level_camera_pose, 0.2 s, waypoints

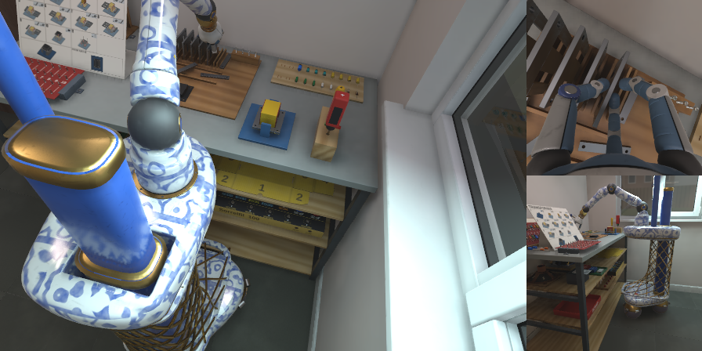R -132 692 1220, 4 81 58, 97 12 -23, 17, tips 0 -17 146, 15 8 146, -14 8 147. Base. Camera 1628, 8 78 62, 99 -10 0
R467673555504581558597512477017t500500500i500500500m500500500 B500500500

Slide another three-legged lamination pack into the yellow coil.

R467673555504581558597512477010t500504500i496498500m504497500
